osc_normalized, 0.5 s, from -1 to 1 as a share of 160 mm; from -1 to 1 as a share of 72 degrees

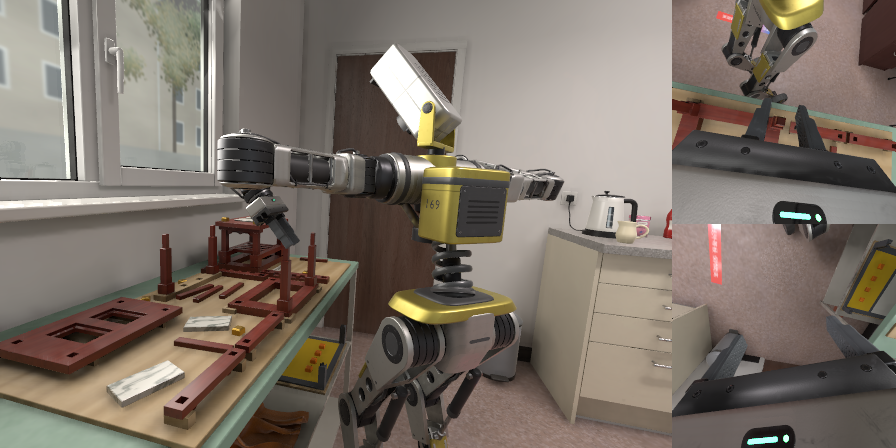R 300 -340 245, 0 0 -100, 20 98 0, 110. L 125 351 209, -39 -51 -77, -79 61 0, 34. Base. Camera -620 567 357, 90 -41 -13, -40 -91 5

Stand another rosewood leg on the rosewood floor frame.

[0.000, 0.000, 0.000, 0.000, 0.000, 0.000, -1.00, 0.274, 0.337, 0.119, 0.132, -0.105, 0.002, 0.38, 0.000, 0.000, 0.000]
